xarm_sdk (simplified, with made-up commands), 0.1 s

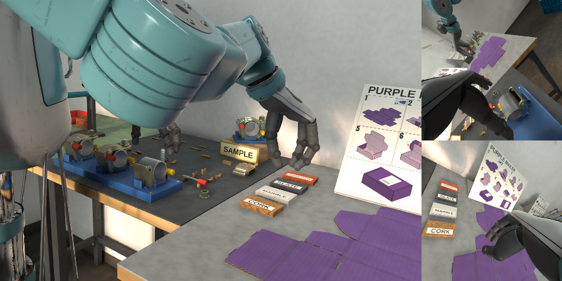R 523 -118 148, 0 0 -100, 100 0 0, 17, tips 15 31 124, 21 63 126, 4 63 126. L 314 129 113, 13 7 -99, -65 76 -3, 96, tips 16 12 123, 24 -106 124, 7 -105 125. Base. Camera 229 -661 335, 26 93 -25, 97 -25 6
right.set_servo_cartesian([523.0, -117.6, 147.7, -179.9, 0.2, 90.2])
right.set_gripper_position(151)
right.move_thumb(14.8, 31.2, 124.0)
right.move_index(21.4, 63.1, 125.7)
right.move_middle(4.4, 63.4, 125.5)
left.set_servo_cartesian([313.8, 128.7, 113.3, -178.1, 8.3, -138.9])
left.set_gripper_position(850)
left.move_thumb(15.6, 12.0, 123.1)
left.move_index(23.6, -105.7, 124.2)
left.move_middle(6.7, -105.4, 125.4)
base.move(0.0, 0.0, 0.0)

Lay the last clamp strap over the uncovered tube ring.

right.set_gripper_position(153)
right.move_thumb(15.0, 31.1, 124.0)
right.move_index(21.3, 63.1, 125.3)
right.move_middle(4.4, 63.4, 125.6)
left.set_servo_cartesian([314.8, 128.7, 133.3, -178.1, 8.3, -138.9])
left.set_gripper_position(734)
left.move_thumb(15.6, 1.0, 124.1)
left.move_index(23.6, -91.7, 125.2)
left.move_middle(6.7, -93.4, 125.4)
base.move(0.0, -0.1, 0.0)
